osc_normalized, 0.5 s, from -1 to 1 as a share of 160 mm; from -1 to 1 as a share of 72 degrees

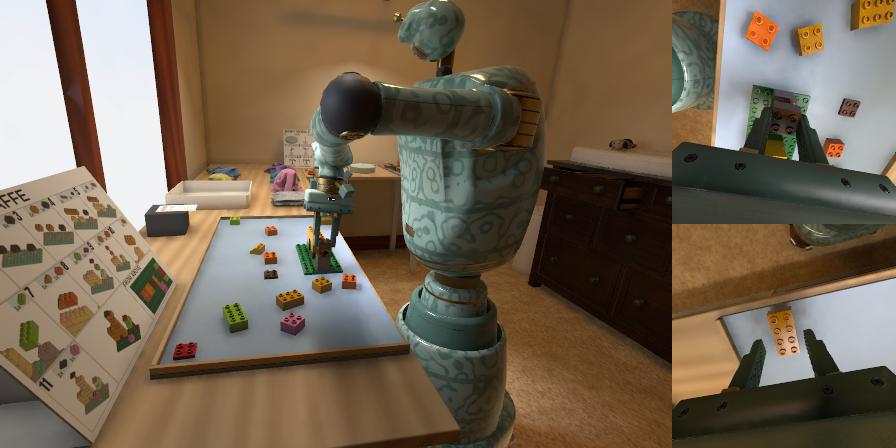R 345 -329 55, -1 0 -100, -2 100 0, 48. L 399 57 85, 10 11 -99, 99 3 11, 30. Base. Camera 526 848 377, -18 -94 -30, -98 18 3

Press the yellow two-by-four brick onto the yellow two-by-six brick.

[-0.004, 0.001, -0.110, 0.000, 0.000, 0.000, 0.12, -0.001, 0.002, -0.049, 0.001, 0.003, 0.000, 0.99, 0.000, 0.000, 0.000]
